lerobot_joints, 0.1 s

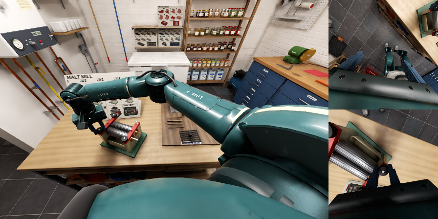R joints 87 -3 -97 56 -89 82 -123, 531 51 133, 1 0 -100, -3 100 -1, 27. L joints 128 70 -93 127 121 -107 62, 298 272 368, 0 0 -100, 0 -100 0, 110. Torso joints 487. Base. Head -32 43. Camera 100 -44 560, 62 -39 -68, -53 -85 0
{"right_j1.pos": 86.7, "right_j2.pos": -3.2, "right_j3.pos": -97.4, "right_j4.pos": 55.6, "right_j5.pos": -89.4, "right_j6.pos": 82.0, "right_j7.pos": -122.6, "right_grip.pos": 24, "left_j1.pos": 128.0, "left_j2.pos": 69.9, "left_j3.pos": -93.4, "left_j4.pos": 127.4, "left_j5.pos": 121.0, "left_j6.pos": -107.2, "left_j7.pos": 61.9, "left_grip.pos": 100, "t1.pos": 486.9, "forward.pos": 0.0, "left.pos": 0.0, "turn_left.pos": 0.0, "pan.pos": -31.9, "tilt.pos": 42.9}

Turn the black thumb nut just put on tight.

{"right_j1.pos": 86.7, "right_j2.pos": -3.1, "right_j3.pos": -97.5, "right_j4.pos": 55.8, "right_j5.pos": -89.5, "right_j6.pos": 81.9, "right_j7.pos": -95.0, "right_grip.pos": 0, "left_j1.pos": 128.0, "left_j2.pos": 69.9, "left_j3.pos": -93.4, "left_j4.pos": 127.4, "left_j5.pos": 121.0, "left_j6.pos": -107.2, "left_j7.pos": 62.0, "left_grip.pos": 100, "t1.pos": 486.9, "forward.pos": -0.1, "left.pos": 0.0, "turn_left.pos": 0.0, "pan.pos": -31.7, "tilt.pos": 42.9}
